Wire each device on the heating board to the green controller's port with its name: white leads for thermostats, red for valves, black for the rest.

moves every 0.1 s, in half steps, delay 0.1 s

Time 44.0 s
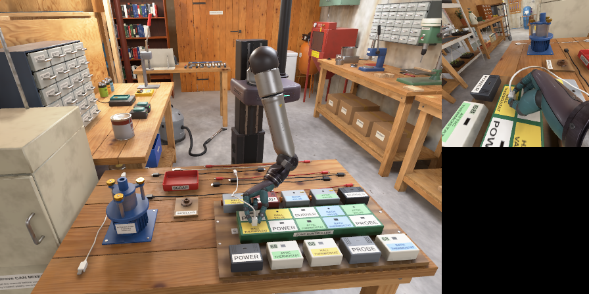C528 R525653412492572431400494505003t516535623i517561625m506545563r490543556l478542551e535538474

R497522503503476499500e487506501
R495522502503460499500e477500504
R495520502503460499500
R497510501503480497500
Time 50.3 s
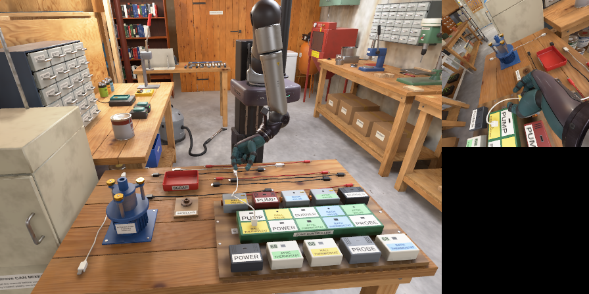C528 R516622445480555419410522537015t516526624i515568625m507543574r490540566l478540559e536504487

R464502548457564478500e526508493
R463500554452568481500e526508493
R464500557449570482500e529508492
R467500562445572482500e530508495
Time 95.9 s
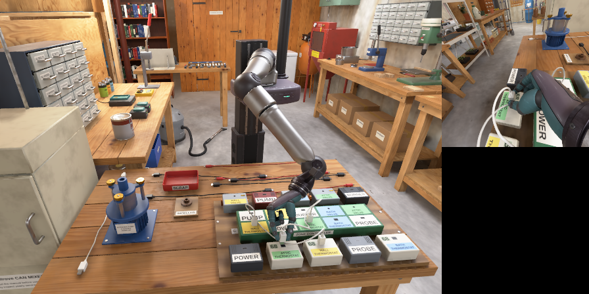C528 R541647388498573431400500503005t514532625i515560626m507545563r490543556l478542551e522559477

R496496499
hold
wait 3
R499508502503500499500
R500516500504500500500
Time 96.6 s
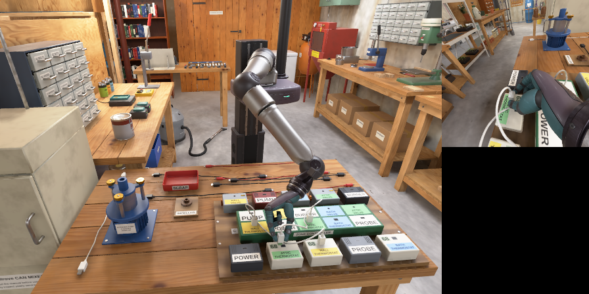C528 R540646388498573431400500503005t514532625i515560626m507545564r490543557l479542552e521559477

R500520500
R500514500
R501508503
R500504504
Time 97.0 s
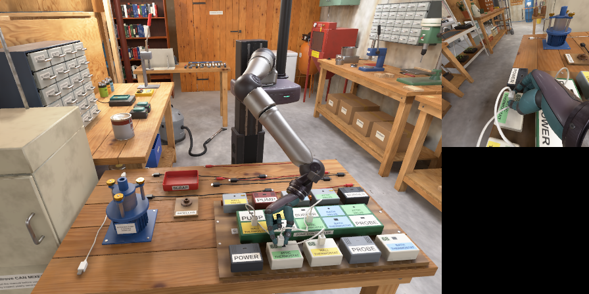C528 R540649387498574433400500503005t514532625i515560626m507545564r490543557l479542552e522561477

R509500510
R517500517e502504501
R526498521e501502503
R527498524
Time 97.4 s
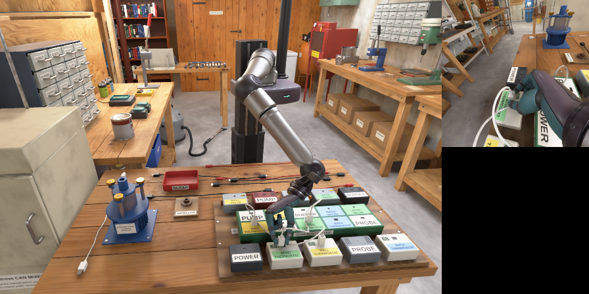C528 R542650388498574433400500503005t514532625i515560626m507545564r490543557l479542552e523561477

R519498516
hold
R496498499
R490498494
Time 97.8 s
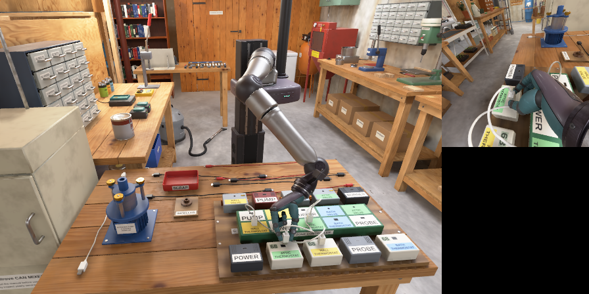C528 R545650391498574433400500503005t514532625i515560626m507545564r490543557l479542552e523562476

R488498493
hold
hold
hold
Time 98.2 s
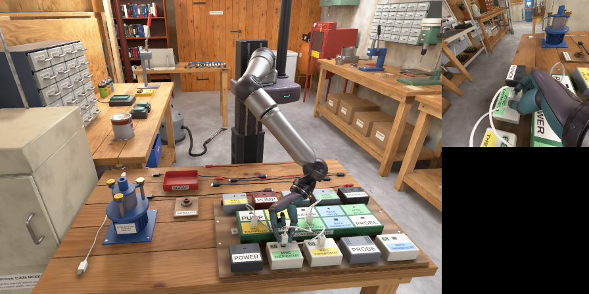C528 R544650390498574433400500503005t514532625i515560626m507545564r490543557l479542552e523562477

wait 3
R499498502501496498500
R499500502
R499506504498496499500
R501512503
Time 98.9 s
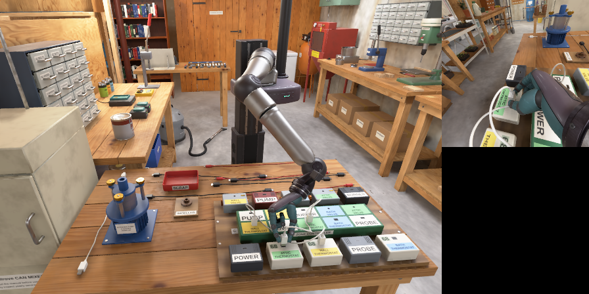C528 R544650390499574433400501502005t514532625i515560626m507545564r490543557l479542552e522561477

hold
hold
Rt501511497i502489497
Rt501513496i502487496
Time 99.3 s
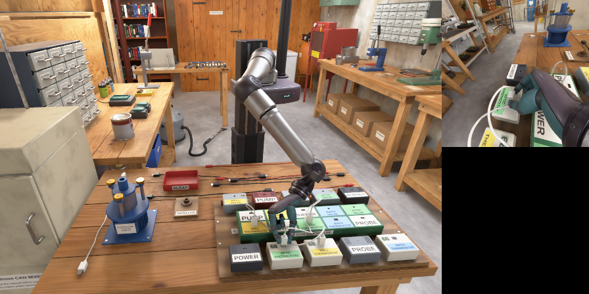C528 R544651390500573432400501501005t515532625i515560626m507545564r490543557l479542552e522562477

Rt501514496i502486495m500500499r500500499
Rt501516495i502484494
Rt502517495i503483494l500500499
Rt502519494i503481493
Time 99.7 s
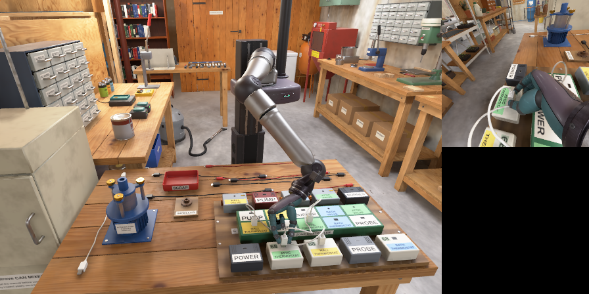C528 R544651390500573432400501501005t515532625i515560626m507545563r490543557l479542551e522562477

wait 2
Rt503528489i505473488m500500501l500500501
Rt505538481i508463480
R500508504t505539481i508462479
R500512504m500500499
R500516504t505538481l500500499
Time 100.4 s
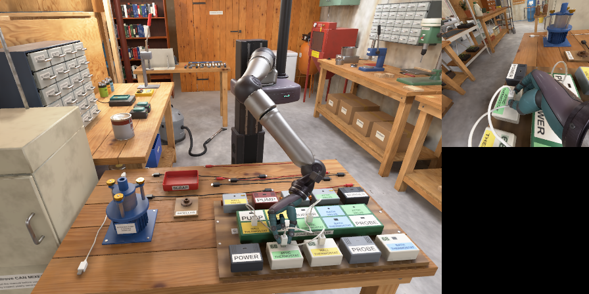C528 R544651390500573432400501501003t515534625i516560626m507545564r490543556l478542551e523562477

R501518503
hold
hold
R501510503503500499500
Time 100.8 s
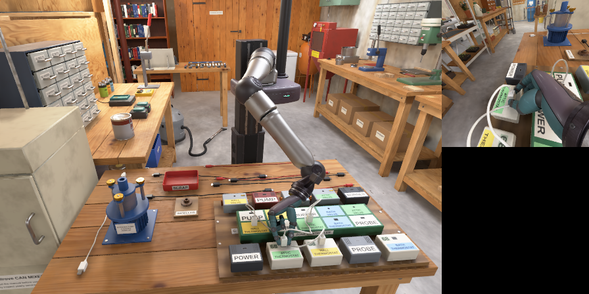C528 R544653390500573432400501501003t516534624i516560626m507545563r490543556l478542551e523564477

hold
hold
hold
hold
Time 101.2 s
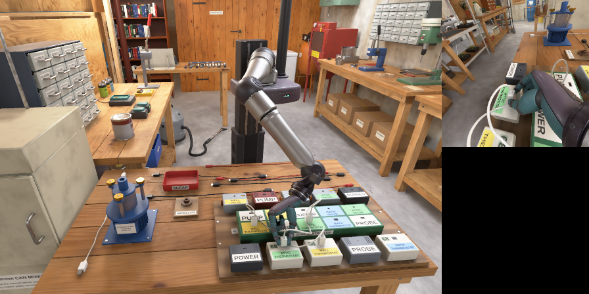C528 R544653390500573432400501501003t516534624i516560626m507545563r490543556l478542551e523564477

R502514505501500503500
R504518506500500504500
R506520507502508505500
R507522505501518503500
R507522503502522501500
